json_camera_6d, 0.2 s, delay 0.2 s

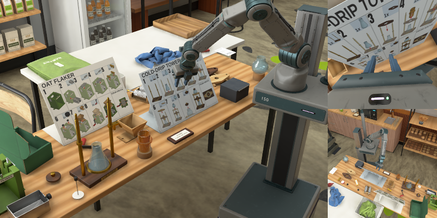R 82 -122 1950, -16 58 80, 92 -19 33, 38. Base. Camera 1119, 0 -85 -52
{"arm": {"position": [0.082, -0.122, 1.950], "rotation": [-0.344, -0.792, 0.504, 0.924, -0.192, 0.330], "gripper": 0.038}, "base": [0.000, 0.000, 0.000]}

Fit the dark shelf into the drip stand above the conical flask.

{"arm": {"position": [0.120, -0.210, 1.990], "rotation": [-0.158, -0.785, 0.599, 0.985, -0.086, 0.148], "gripper": 0.038}, "base": [0.000, 0.000, 0.000]}
